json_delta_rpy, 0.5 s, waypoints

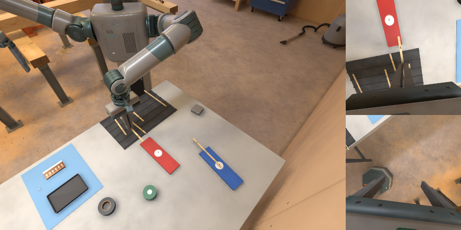R 420 -458 1088, 0 0 -100, 0 -100 0, 128. L 646 51 915, 0 0 -100, 61 -79 0, 6. Base. Camera 1165 210 1608, -63 5 -77, 8 100 0

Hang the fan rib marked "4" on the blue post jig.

{"right": {"position": {"x": -0.1, "y": -0.1, "z": 0.0}, "rotation": {"roll": -0.1, "pitch": -0.1, "yaw": 0.0}}, "left": {"position": {"x": 81.1, "y": 210.4, "z": 0.0}, "rotation": {"roll": 0.4, "pitch": 0.0, "yaw": -3.1}, "grip": 0.04}}
